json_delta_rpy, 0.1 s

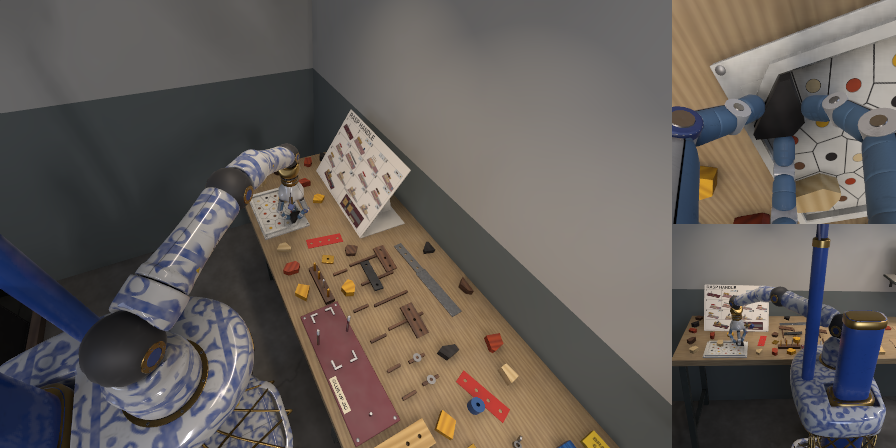R 491 470 33, 1 -3 -100, -65 76 -2, 31, tips 0 -25 146, 20 12 146, -19 11 146. Base. Camera 261 -296 842, 32 60 -74, 90 -43 4

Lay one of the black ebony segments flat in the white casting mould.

{"arm": {"position": {"x": -0.4, "y": -0.6, "z": 4.6}, "grip": 0.35, "thumb": {"thumb_x": 0.0, "thumb_y": -5.7, "thumb_z": -0.2}, "index": {"index_x": 5.4, "index_y": 3.2, "index_z": -0.2}, "middle": {"middle_x": -5.3, "middle_y": 2.2, "middle_z": -0.2}}}
